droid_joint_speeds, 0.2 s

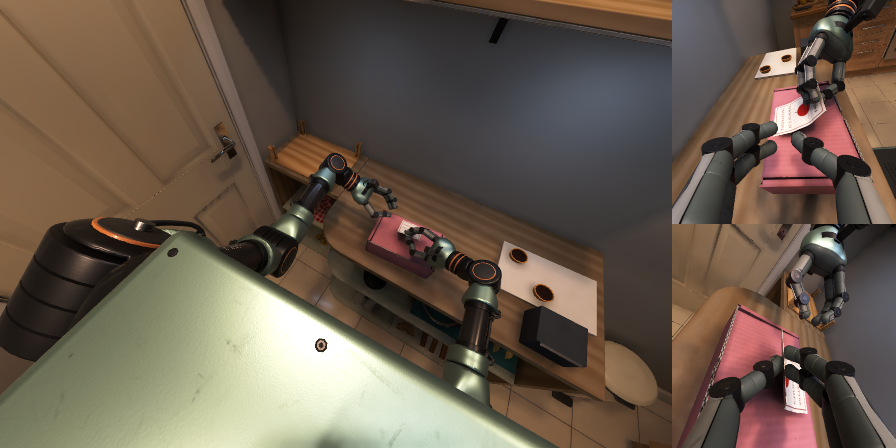R joints 5 -6 87 56 -67 -35, 537 -9 131, 40 81 -42, 74 -1 67, 0, tips 0 -8 146, 12 7 147, -12 6 147. L joints 26 6 67 64 -86 -11, 585 86 158, 12 -85 -51, -97 0 -24, 14, tips 0 16 145, 12 -15 147, -12 -15 146. Torso joints 837. Base. Camera 113 33 765, 47 25 -85, 48 -88 0

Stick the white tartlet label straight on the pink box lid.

[-0.08, 0.01, -0.13, 0.09, 0.11, -0.20, 1.00, 0.000, 0.000, 0.000, 0.000, 0.000, 0.000, 0.000, 0.000, 0.000, -0.01, 0.00, 0.02, 0.00, 0.00, 0.01, 0.89, 0.000, 0.000, 0.000, 0.000, 0.000, 0.000, 0.000, 0.000, 0.000, 0.000, 0.000, 0.000, 0.00]
